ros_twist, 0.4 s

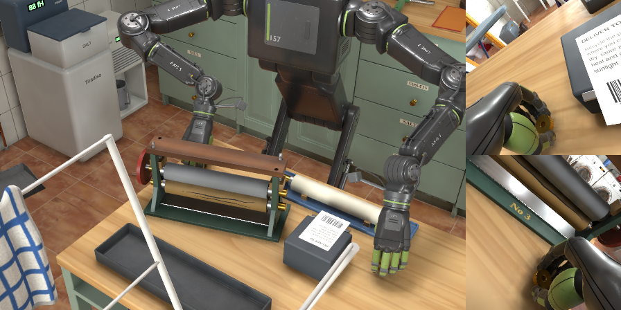R 437 -112 15, 1 -1 -100, 99 17 0, 23, tips 15 30 123, 21 68 125, 4 68 125, -13 63 122, -28 64 109. L 582 435 20, 0 1 -100, -98 -18 0, 21, tips 16 -30 124, 22 -65 125, 4 -67 125, -13 -62 121, -28 -63 109. Base. Camera 1567 557 1011, -72 -37 -59, -45 89 0

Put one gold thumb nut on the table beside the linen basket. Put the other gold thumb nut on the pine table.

right_twist: {linear: {x: 0.000, y: 0.000, z: 0.000}, angular: {x: 0.00, y: 0.00, z: 0.00}}
right_gripper: {position: 0.047}
right_thumb: {thumb_x: 0.000, thumb_y: -0.042, thumb_z: 0.004}
right_index: {index_x: 0.001, index_y: 0.033, index_z: 0.001}
right_middle: {middle_x: 0.000, middle_y: 0.026, middle_z: 0.001}
right_ring: {ring_x: 0.000, ring_y: 0.034, ring_z: 0.000}
right_little: {little_x: 0.000, little_y: 0.038, little_z: 0.000}
left_twist: {linear: {x: -0.002, y: 0.000, z: -0.007}, angular: {x: 0.00, y: 0.00, z: 0.00}}
left_gripper: {position: 0.028}
left_thumb: {thumb_x: -0.003, thumb_y: 0.057, thumb_z: 0.016}
left_index: {index_x: 0.003, index_y: -0.041, index_z: 0.009}
left_middle: {middle_x: -0.002, middle_y: -0.033, middle_z: 0.009}
left_ring: {ring_x: 0.000, ring_y: -0.013, ring_z: 0.000}
left_little: {little_x: 0.000, little_y: -0.013, little_z: 0.000}
cmd_vel: {linear: {x: 0.000, y: 0.000}, angular: {z: 0.000}}
